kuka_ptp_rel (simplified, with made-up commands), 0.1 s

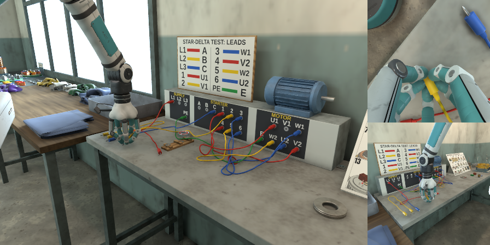R joints -34 43 105 0 32 27, 492 292 29, 0 0 -100, 99 12 0, 14, tips 0 -15 144, 10 -2 145, 10 11 144, -11 12 144, -12 -3 145. Torso joints 701. Camera 290 -667 403, 40 86 -31, 91 -42 -1

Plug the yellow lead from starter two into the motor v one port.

GRIP(3.3)
SET_thumb({thumb_x 0.0, thumb_y 3.1, thumb_z -2.6})
SET_index({index_x -3.5, index_y 1.0, index_z -4.5})
SET_middle({middle_x -2.5, middle_y -3.6, middle_z -4.1})
SET_ring({ring_x 2.0, ring_y -3.0, ring_z -3.5})
SET_little({little_x 3.6, little_y 1.0, little_z -4.5})
